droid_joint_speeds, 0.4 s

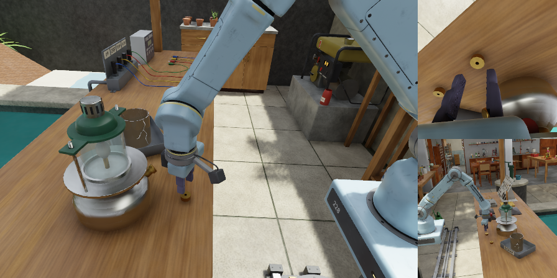R joints 8 42 3 107 -13 35 9, 556 -56 60, 1 0 -100, 35 94 0, 34. Torso joints 578. Base. Camera 504 343 460, -1 -84 -55, -100 -2 5

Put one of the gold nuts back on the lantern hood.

[0.01, 0.07, 0.00, -0.02, 0.01, -0.05, 0.00, 0.52, -0.001, 0.000, 0.000, 0.000]
